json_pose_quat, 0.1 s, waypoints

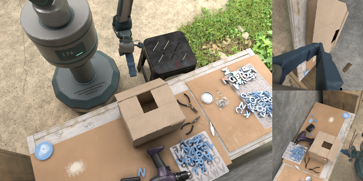R 412 241 164, 83 -14 -54, 52 -13 84, 0. Camera 863 62 1065, -37 16 -91, 40 92 0
{"arm": {"position": [0.412, 0.241, 0.164], "rotation": [0.362, 0.681, 0.551, 0.318], "gripper": 0.000}}

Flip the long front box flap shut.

{"arm": {"position": [0.398, 0.248, 0.104], "rotation": [0.424, 0.619, 0.546, 0.371]}}
